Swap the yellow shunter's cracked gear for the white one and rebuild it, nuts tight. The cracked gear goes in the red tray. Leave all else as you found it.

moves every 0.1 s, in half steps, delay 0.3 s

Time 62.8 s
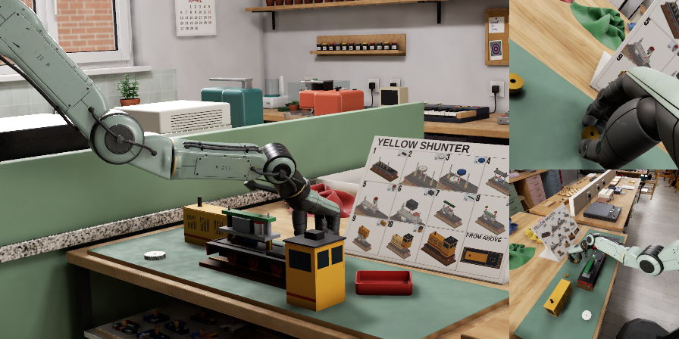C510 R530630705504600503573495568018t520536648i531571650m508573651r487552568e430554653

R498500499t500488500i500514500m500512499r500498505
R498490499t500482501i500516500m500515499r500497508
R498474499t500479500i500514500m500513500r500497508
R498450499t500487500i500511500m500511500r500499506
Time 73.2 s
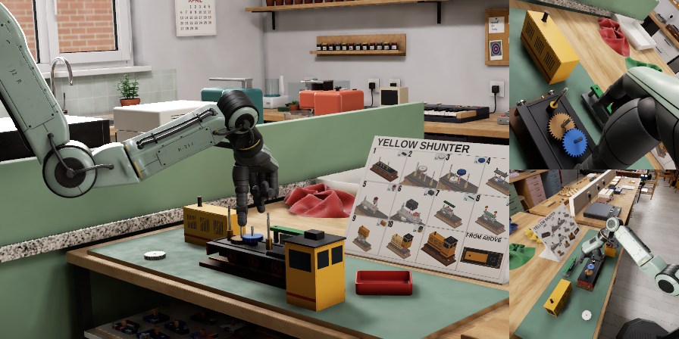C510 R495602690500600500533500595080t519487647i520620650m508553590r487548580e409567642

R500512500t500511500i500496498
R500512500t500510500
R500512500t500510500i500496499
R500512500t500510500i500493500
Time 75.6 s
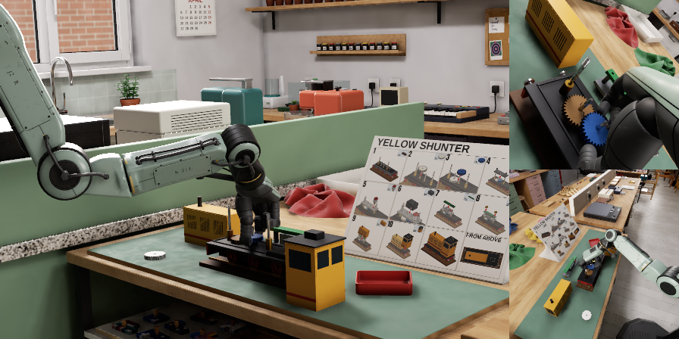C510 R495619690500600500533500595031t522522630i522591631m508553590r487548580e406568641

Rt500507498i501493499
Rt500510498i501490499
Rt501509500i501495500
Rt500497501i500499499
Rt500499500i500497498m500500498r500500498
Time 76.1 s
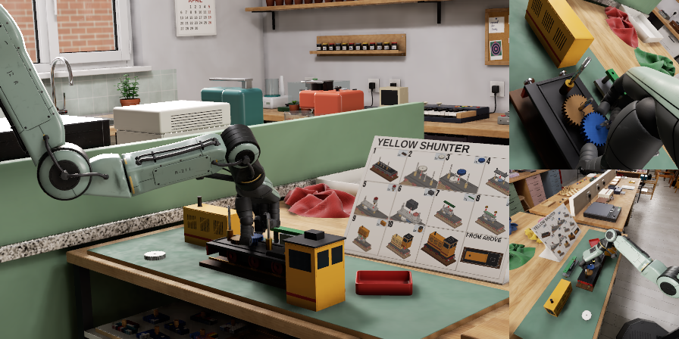C510 R495619690500600500533500595027t522524629i522588631m508553590r487548580e406568641

Rt500502499i501494497m500499496r500500496
hold
R500492500t501507497i501493498m500500496r500500496
R500474500i501493499m500500496r500500497
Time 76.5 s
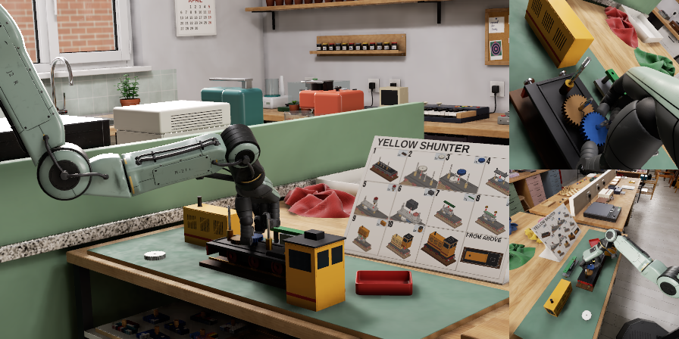C510 R495619690500600500533500594025t522525630i522585630m508553590r487548580e406568641

R500460500r500500497
R500452500m501500496r500501497
R500448500i501492498m501500496r500501497
R501442498
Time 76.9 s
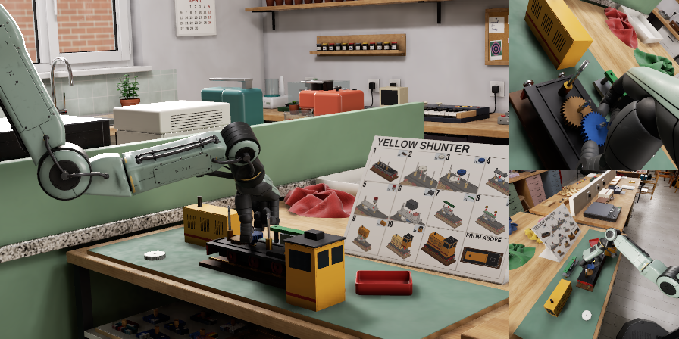C510 R495617690500600500533500594022t522527629i523584630m508552584r487548574e406568641

R507436493t500505499m500500496r500501497
R519426481
R534434464
R549458448m500502498r500501498
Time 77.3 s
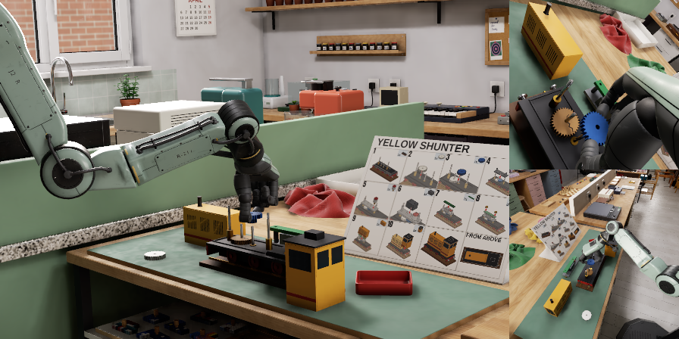C510 R495605690500600500533500594022t522528628i522584631m509552580r487549571e408567642

R556494440
R559530438
R550562446
R536584461
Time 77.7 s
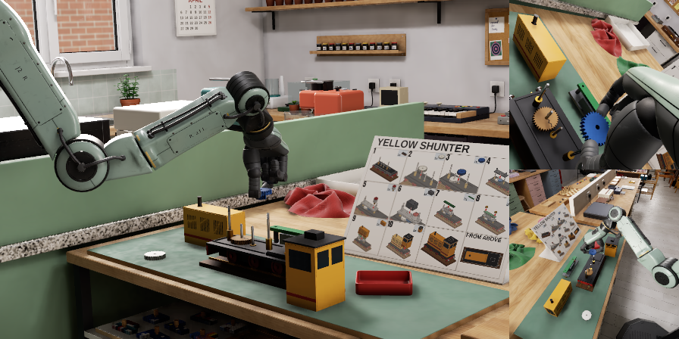C510 R502592682500600500533500595022t522528629i522584631m508553577r487550569e417564640

R522586476
R509574489
R502554497
R498536499
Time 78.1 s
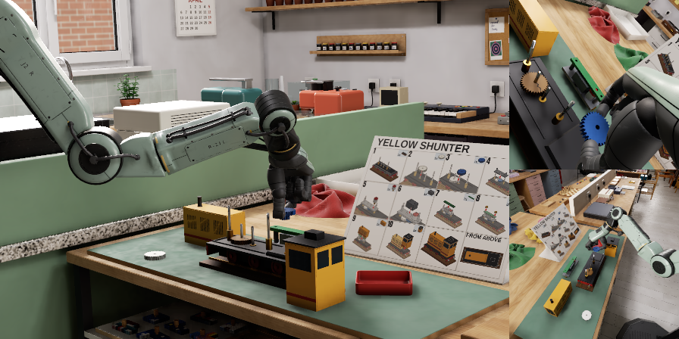C510 R513604671499600501533500595023t522528629i522584631m508554575r487551567e423560636

R497520501
hold
hold
R500502500t500504499i501494498r500501500
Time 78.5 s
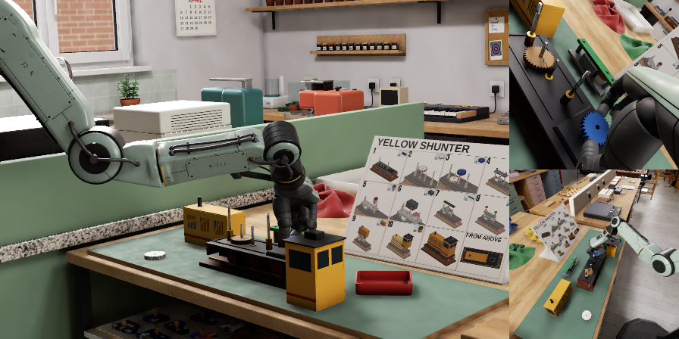C510 R514617669499600500533500595023t522528629i522584631m508554575r487551567e424560635

R500504500t500501500i500498500r500501500
R500502500t500499500i500501500r500499500
Rr500499500
R499500502t500499500
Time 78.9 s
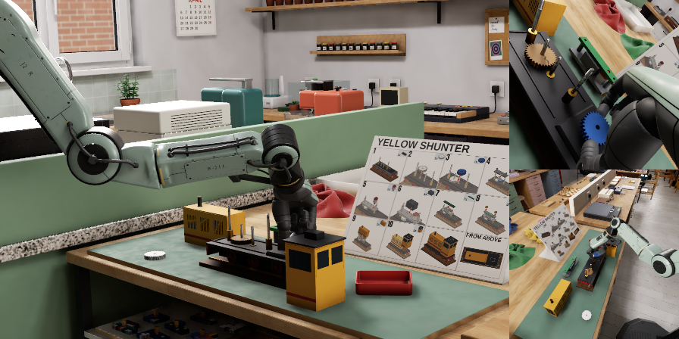C510 R514618669500600500533500595023t522528629i522584631m508554575r487551567e423560635

Rt500499500i500501500
R500498500t500496500i500503500
R500494500t498494503i499506501m500499504r500499504
R500482500t499495503m500498508r500499506
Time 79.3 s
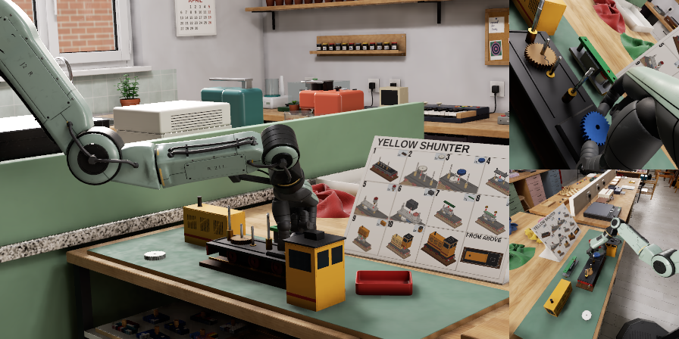C510 R514618669500600500533500594025t522526629i522586631m508554575r487551567e423560635

R499468502t499499501i499503501m500498509r500497508
R496450507500498500500t501501499m500499509r500499507
R487440513500496500500i500499500r500499506
R467444534500494500500m499500504
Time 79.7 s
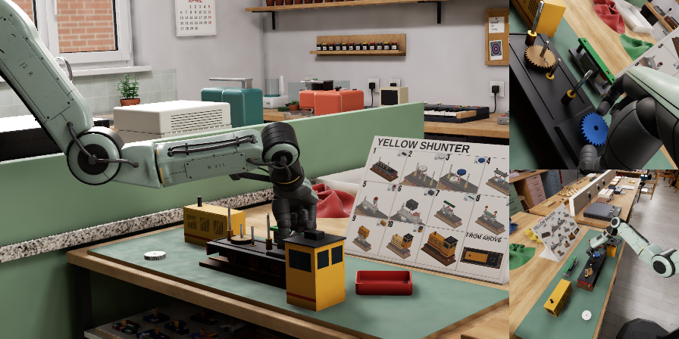C510 R514616669500600500533500594032t521521631i522591632m508553579r487550571e423560636

R449460556499492502500r500500502
R438480570499492502500r500500501
R430498575502492501500
R433510571502492501500m500501501
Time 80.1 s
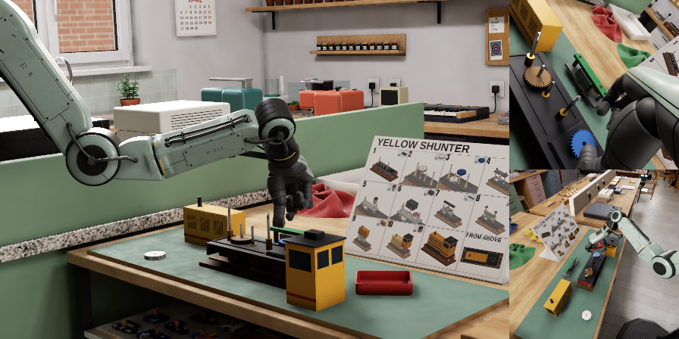C510 R511604673501600500530500595031t522522630i521591632m508552588r487548578e421561637

R441516565500492500500
R455518550502494501500
R468516532501496503500
R485510517
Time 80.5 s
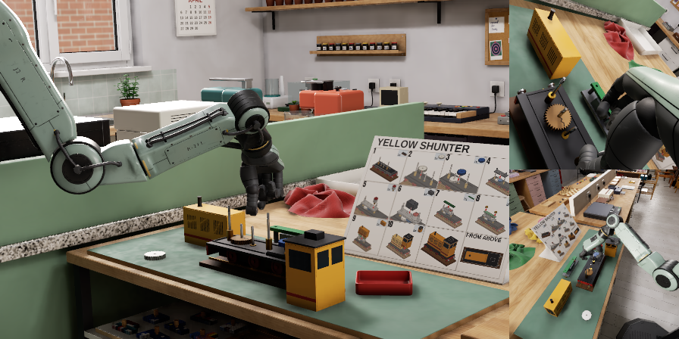C510 R496602688500600500524500597031t522522630i521591632m507552589r487548579e412566642

hold
hold
hold
R500514500
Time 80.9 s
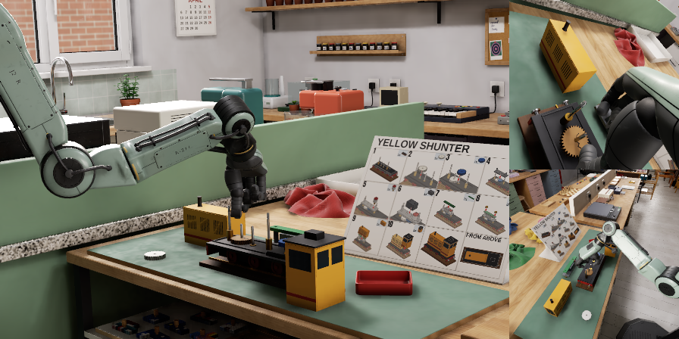C510 R489606696500600499521501598031t522522630i521591632m507553590r487548579e407568644

R500532500
R498548499
R501556498
R500550500
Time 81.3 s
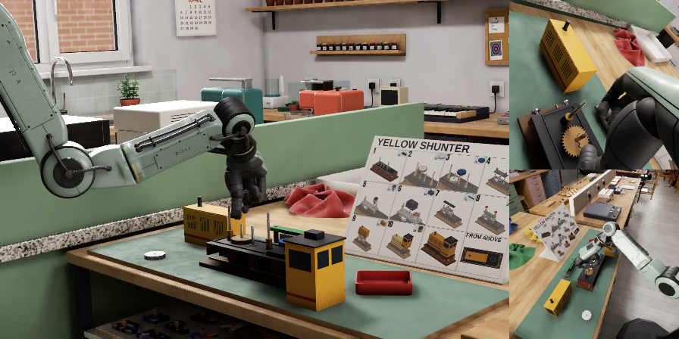C510 R489607696500600500521500598031t522522630i521591632m507553590r487548579e407568643

R500536500
R500518500
hold
hold
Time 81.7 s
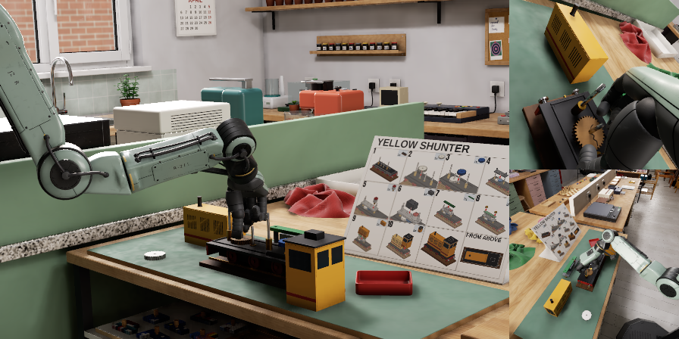C510 R489618696499600500521500598031t522522630i521591632m507553590r487548579e405568643

R500502500t500502498i500498498
R500506500t501505498i501495498
Rt500508499i501492499
R500498500t500510500i501490500
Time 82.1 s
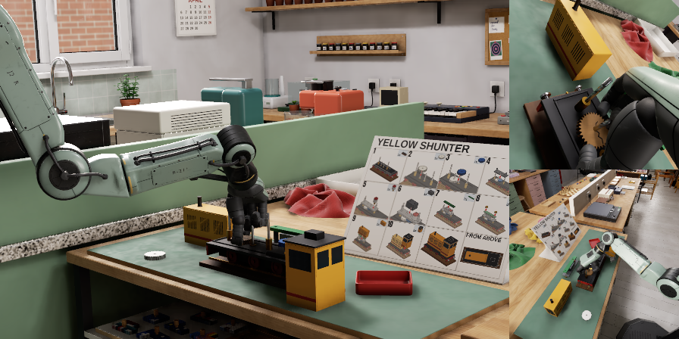C510 R489620696500600500521500598031t522522630i521591632m507553590r487548579e405568643

R498484499t499500501i500499500m500500499
R498470499t500502499i501497497m500500496r500501497
R500458500t501504498i501495496r500500496
R502452501m501500496
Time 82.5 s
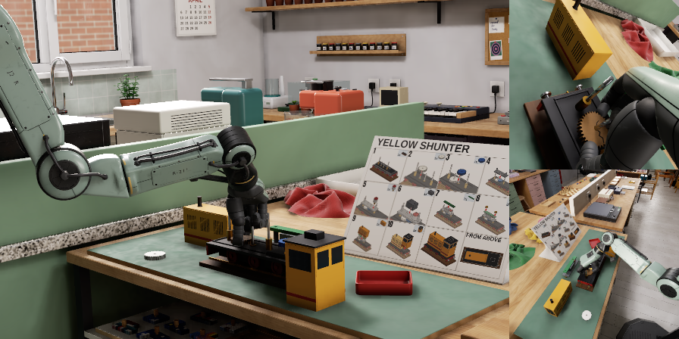C510 R489620696500600500521500598025t522526630i522587632m507553590r487548579e405568643

R500448500t501507498i501493499m501500496r500500497
R504446498499502497500r500500497
R517442487495510492500m500500496r500500497
R534440476490518489500m500500496r500501497
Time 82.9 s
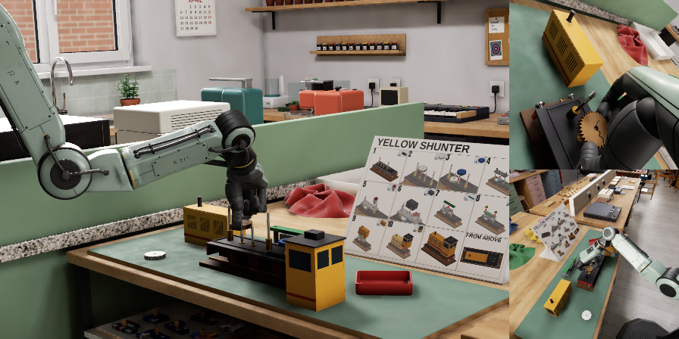C510 R489611696500600500521500598025t522525629i522586629m508553585r487548576e406568643

R554450463490522486500r500501497
R570466451490522486500i501493498m500500497r500501497
R579482445488524485500m500500497r500501497
R581492444487524483500
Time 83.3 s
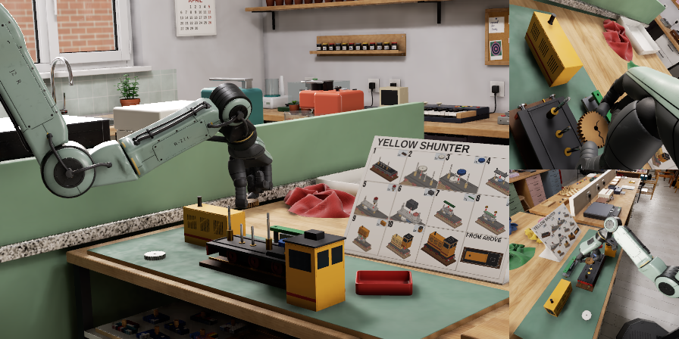C510 R495598692507600495531503595025t522526629i522586630m508553580r487549572e407567643

R580500443487524483500m500501498r500501498
R580506443489524484500
R580512443487524483500
R580518443487522483500
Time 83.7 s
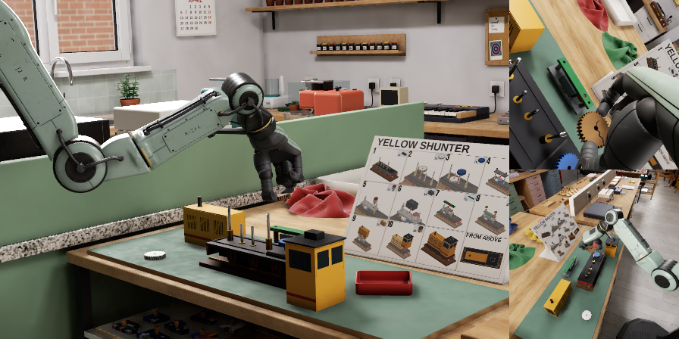C510 R513595680516598485548506588025t522526629i522586630m508553577r487550569e413565643

R580522446488522481500
R580526446488524481500
R577530447487524483500
R576536448487522483500
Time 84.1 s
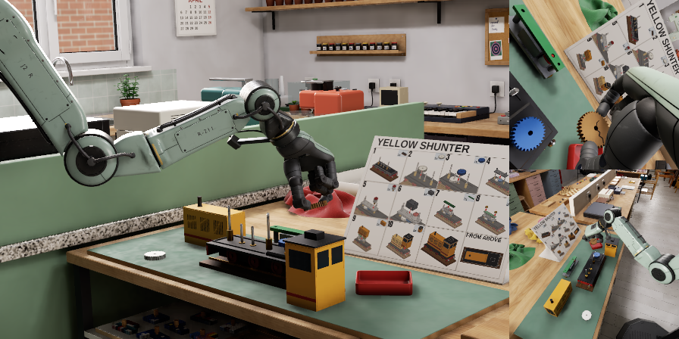C510 R531598667522594473564507577025t522526629i522586630m508554576r487551568e419562642

R575542450488522481500
R569548453488522481500
R555554464489520484500
R539558475491516485500
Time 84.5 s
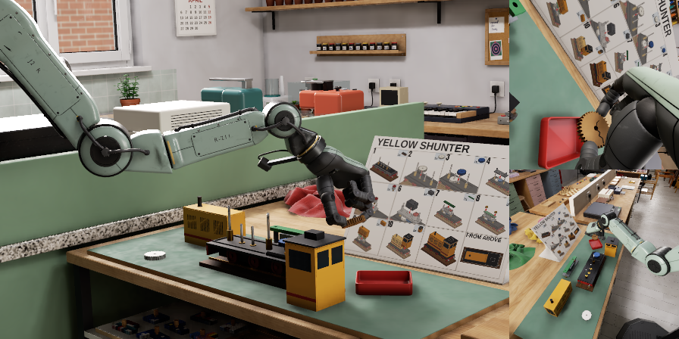C510 R548605654527588460577505563025t522526629i522586630m508554576r487551568e426558642

R521552489495510490500
R504542500
R498524503
hold
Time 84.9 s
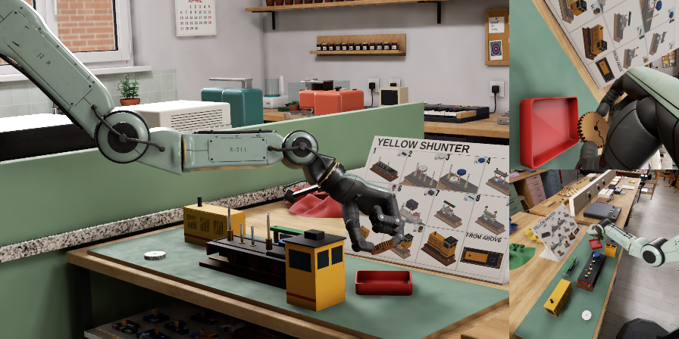C510 R560616646529582450586501551025t522526629i522586630m508554576r487551568e435552643

hold
R500512500
R500526500
R500536500
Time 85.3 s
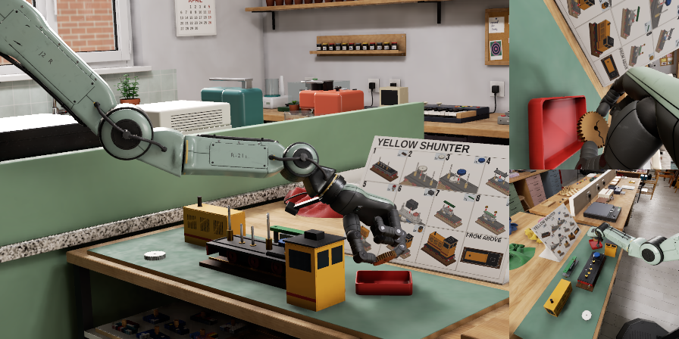C510 R560620646529581450586500550025t522526629i522586630m508554576r487551568e436550644

R502538501
R499532502
R499522502
hold
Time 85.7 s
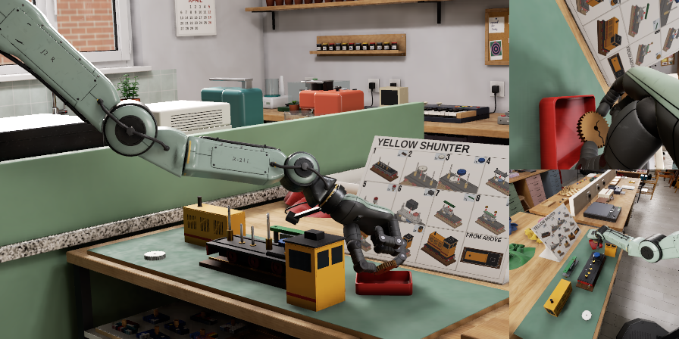C510 R560626646529581449586500550025t522526629i522586630m508554576r487551568e438549644

hold
hold
R500500500
hold
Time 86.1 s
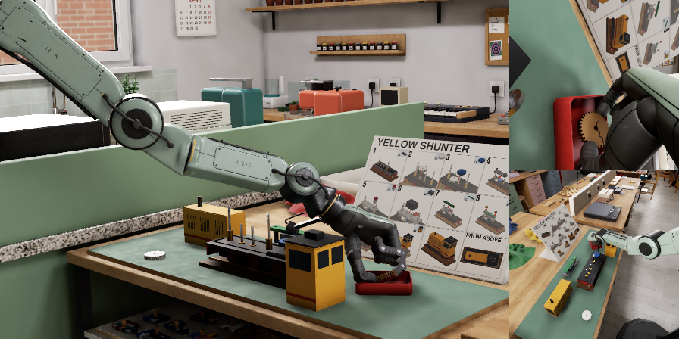C510 R560630646529581450586500551025t522526629i522586630m508554576r487551568e441546644

Rt500505498i500495499r500501500
Rt500502500i500498500
R500498500t500499500i500501500r500499500
Rr500499500
R500500500t500499500
Rt500499500i500501500
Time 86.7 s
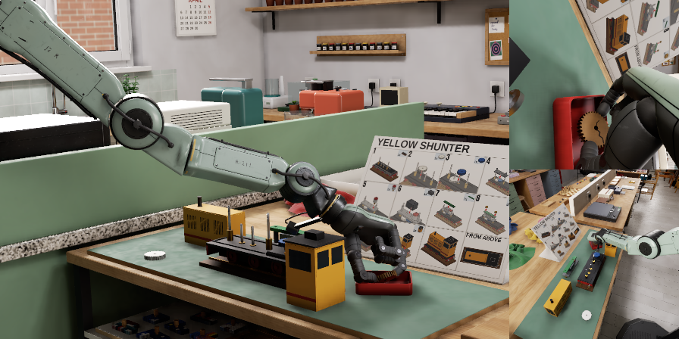C510 R560630646529581450586500551026t522526629i522587631m508554576r487551568e441546644

R500498500t499496501i499503500
Rt499496502i500503501
R498494499t499498501m500499504r500499503
R500480500i500501501m500500507r500499506
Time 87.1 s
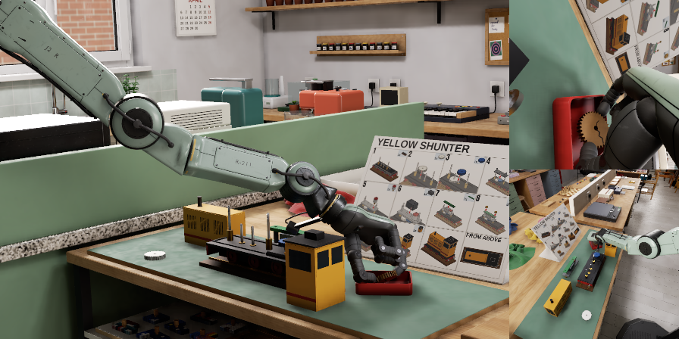C510 R560630646529581450586500551028t522524629i522588631m508554576r487550568e441546644

R500464500m500500507r500498509
R497446501m500500507r500499507
R494430501501498503500m500499506r500499506
R482428510502494504500m500499505
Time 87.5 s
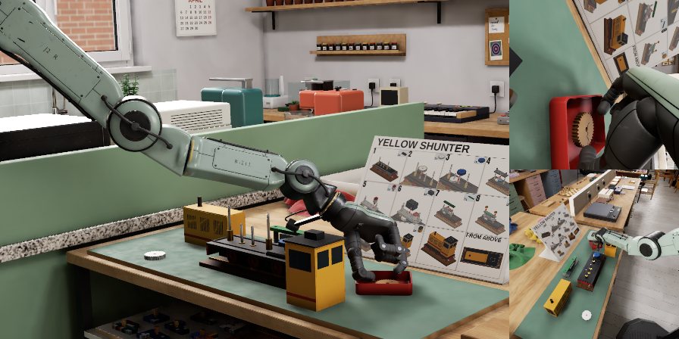C510 R560628646530581450586500551032t521521631i522591632m508553580r487549570e440547644

R467434519504490505500r500500502
R455440527505488508500
R443444535505488510500
R429450543505488510500
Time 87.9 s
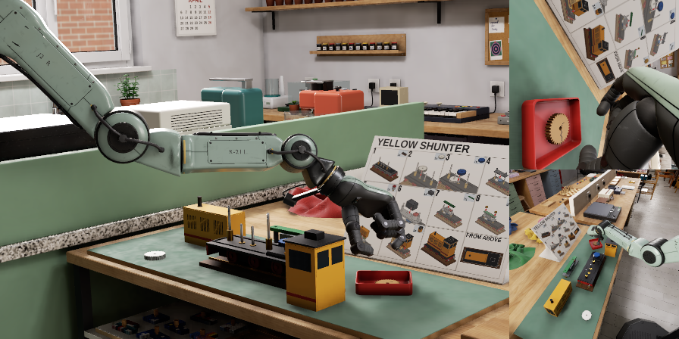C510 R558614647530582451585500553032t521521630i522591632m508553588r487548579e433553643

R418456548507486511500m499500501
R414462552507486511500
R413470554506486513500
R412476556506486513500
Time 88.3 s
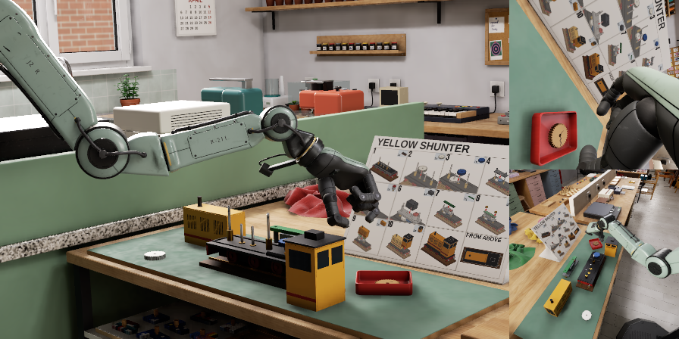C510 R546602655530586458579503561032t521521630i522591632m508553589r487548579e423560643

R410480558509486512500
R409486557508486514500
R409490557506484513500
R410492558507484511500
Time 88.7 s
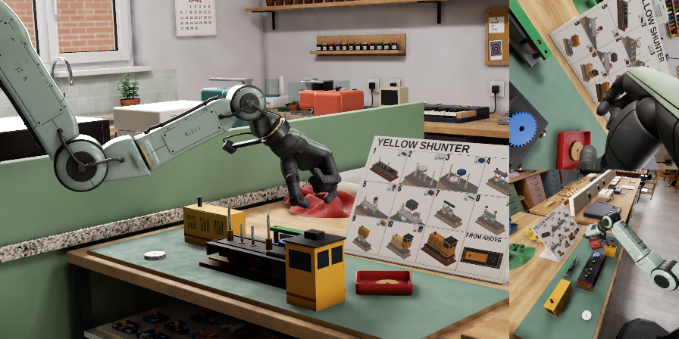C510 R527594667528590466571505570032t521521630i522591632m507553590r487548579e412565644

R410498558509486512500
R408502558508486514500
R408508558508486514500
R410512558509484512500
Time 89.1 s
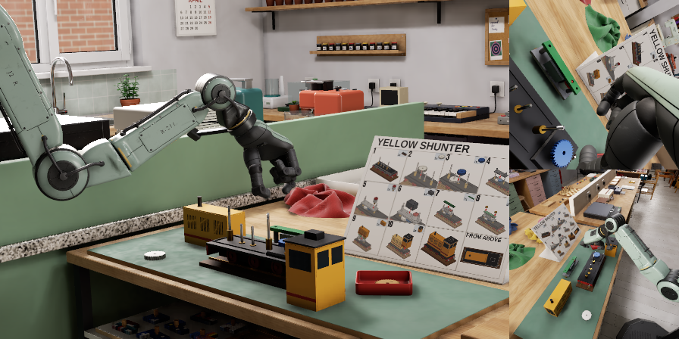C510 R506592680525593474562506578032t521521630i522591632m507553590r487548579e402569644

R410518558509484512500
R412522556507486511500
R412528556507486511500
R412534556509484512500
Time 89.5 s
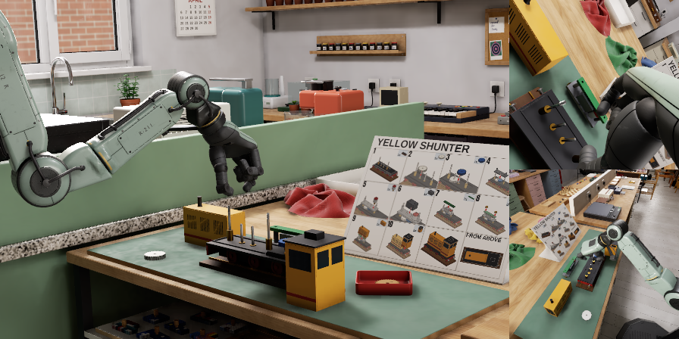C510 R486593693519596482552506585032t521521630i522591632m507553590r487548579e393572643

R415540554509484512500
R419544551509484512500
R422554551509484512500
R426562548507486511500
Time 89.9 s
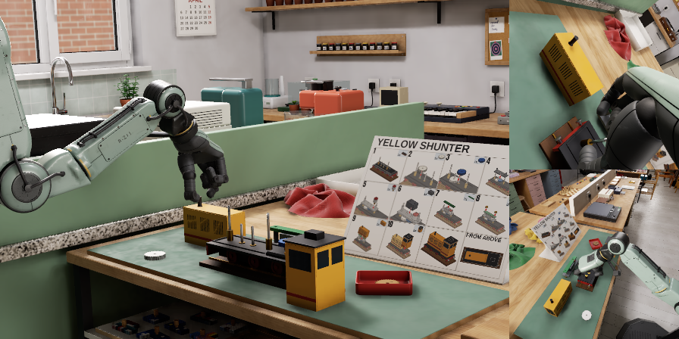C510 R466599706513598489541505591032t521521630i522591632m507553590r487548579e383574641

R432568542508486510500
R441568539508486510500
R454558528506488509500
R470542519506492506500
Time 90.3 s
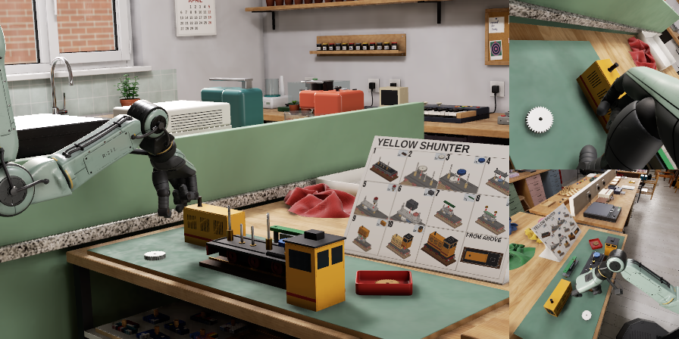C510 R448610717506600495530503595032t521521630i522591632m507553590r487548579e376574638

R486524508
R496508502
R500500500502500501500
hold
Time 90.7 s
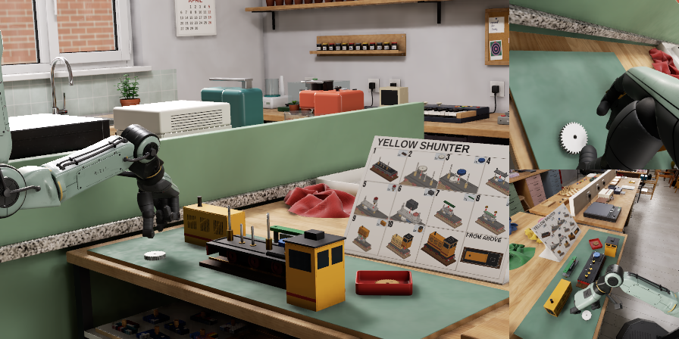C510 R438622724501600499521501598032t521521630i522591632m507553590r487548579e373575636

hold
R502512501
R500526500
R500538500
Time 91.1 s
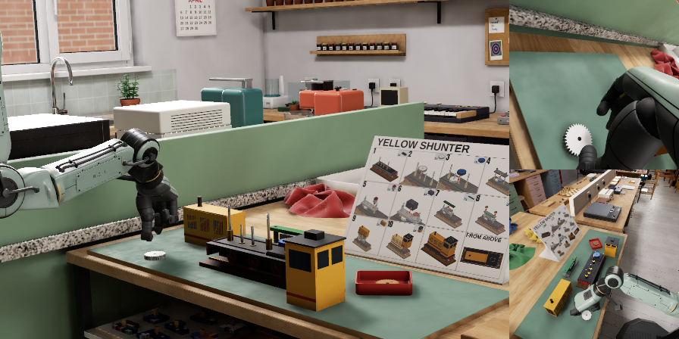C510 R437623724500600500521500598032t521521630i522591632m507553590r487548579e373575635

R501546498
R501540498
R498528499
R498514499
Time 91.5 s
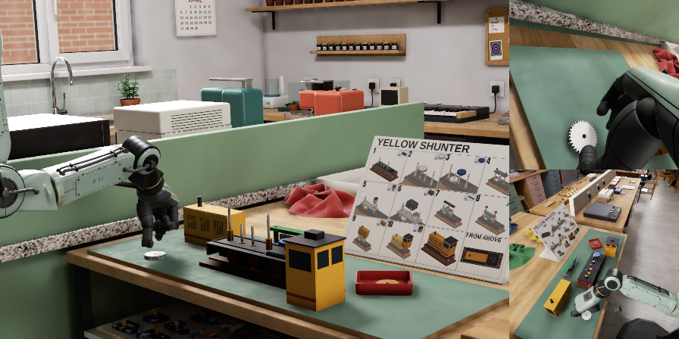C510 R437628724500600500521500598032t521521630i522591632m507553590r487548579e373575635

hold
hold
R502504501t500502498i500498498
R502508501t501506498i501494498
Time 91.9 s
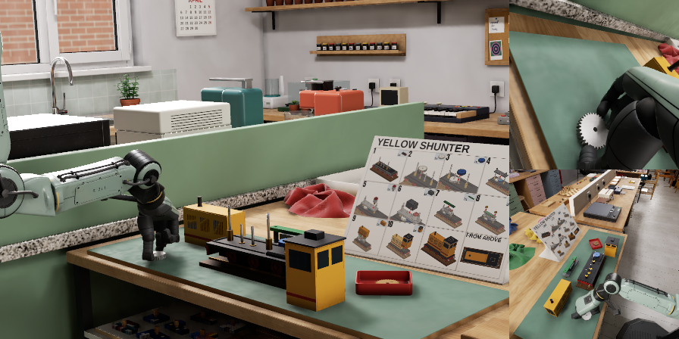C510 R437635724500600500521500598032t521521630i522591632m507553590r487548579e372575635

R500506500t501509498i501491499
R500500500t501511499i501490500
R498486499t500499501i500499500m500500499
R499468497t500501500i501497498m501500497r500501497
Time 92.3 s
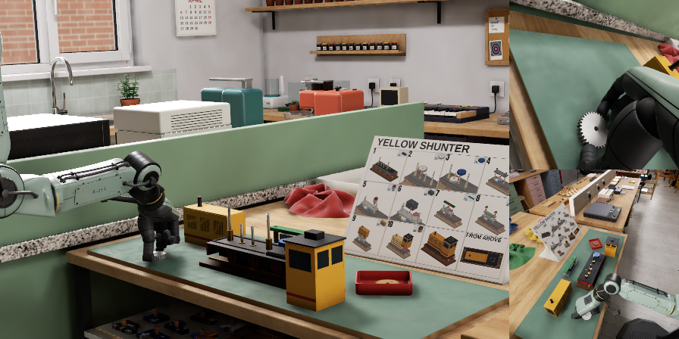C510 R438636724500600500521500598029t521523629i522589630m507553590r487548579e372575635

R507446497t500503499i501495497m501500496r500500496
R513432494t500505498m500500496
R530422486t501508497i501493498m500500496r500500497
R545418476m500500496r500500497
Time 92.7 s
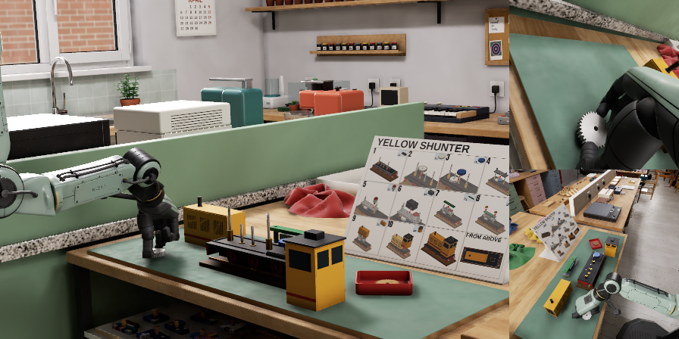C510 R437632724500600500521500598026t522525630i522586631m508553589r487548579e372575635

R559422468m500500496r500500497
R569428465m500500496r500501497
R576438460m500500496r500501497
R582446459
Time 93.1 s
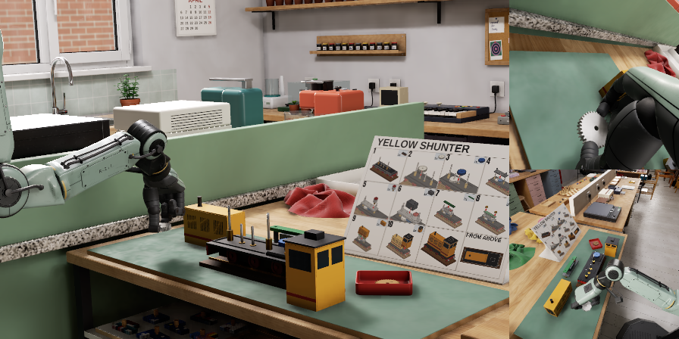C510 R443616720500600501521499598024t522526629i523586630m508553583r487549574e375574637

R587454455m500500497r500501497
R588460453
R590470452m500501498r500501498
R589482454r500502498
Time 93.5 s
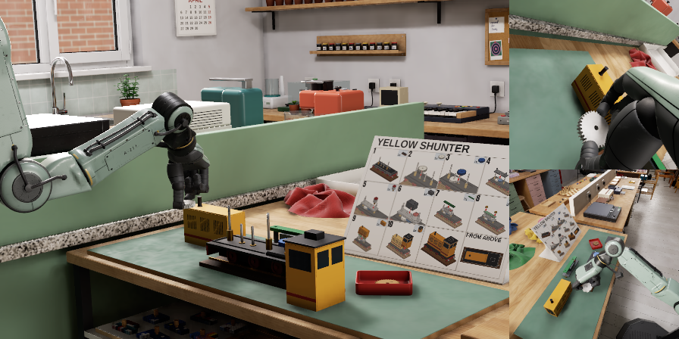C510 R459602712500600501521499598024t522526629i523586630m508553579r487549571e387573642

R579500459
R564516464
R540538478
R519554488
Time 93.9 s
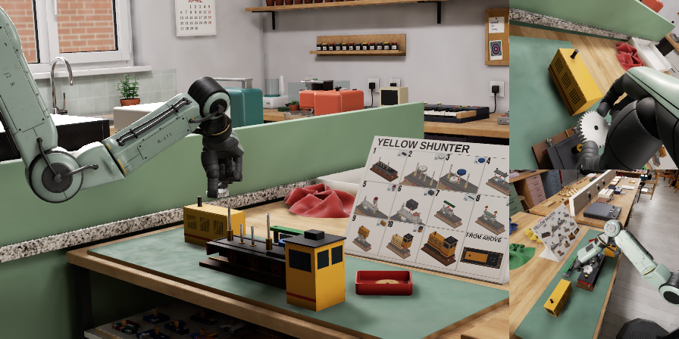C510 R479595702500600501521499598024t522526629i523586630m508554576r487551568e402569644

R507554497
R500542500
R497522501
hold
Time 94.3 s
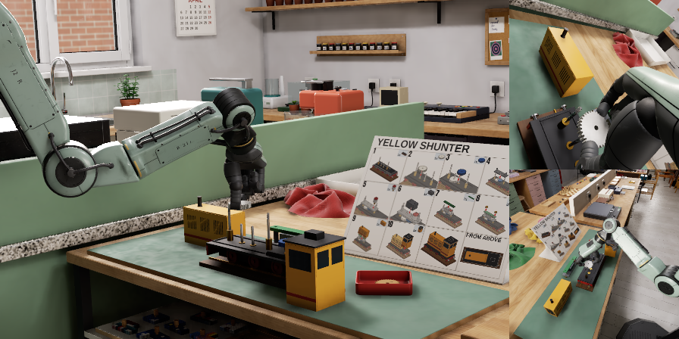C510 R489603696499600500521500598025t522526629i523586630m508554576r487552567e408567644

R500500500
hold
hold
hold
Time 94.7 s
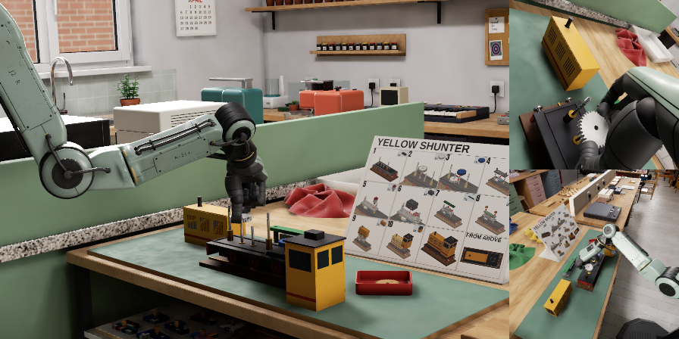C510 R489609696500600500521500598025t522526629i523586630m508554576r487552567e406568643

R502504501
R502510501
R502510501
R500510500
R500508500
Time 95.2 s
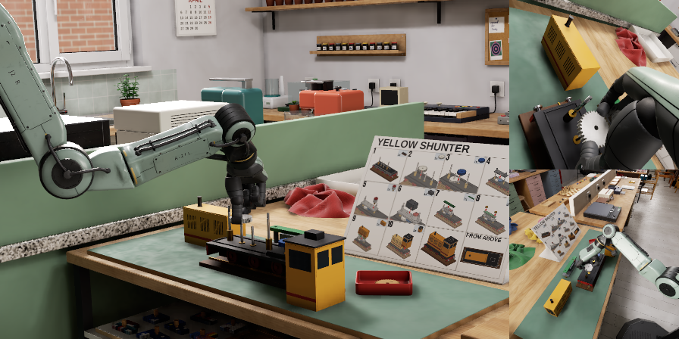C510 R489609696500600500521500598025t522526629i523586630m508554576r487552567e406568643

R500508500
hold
hold
hold
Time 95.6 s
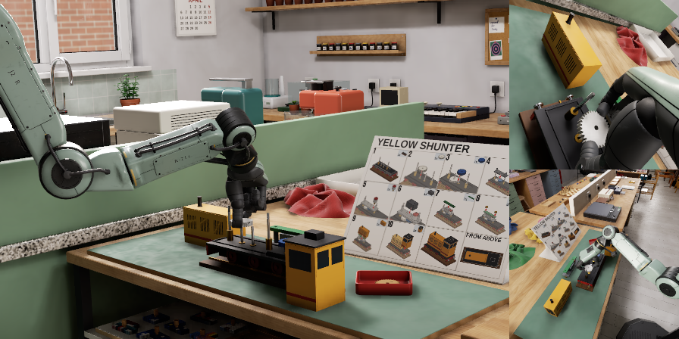C510 R489611696500600500521500598025t522526629i523586630m508554576r487552567e406568643

R500512500
R500524500
R499532502
R499532502
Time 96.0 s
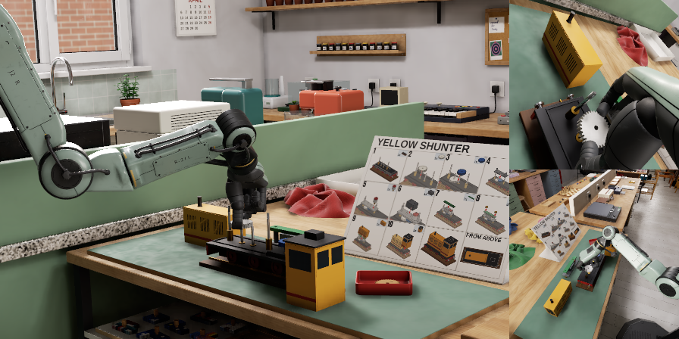C510 R490612696500600500521500598025t522526629i523586630m508554576r487552567e406568643

R500528500
R500522500
R500512500
hold
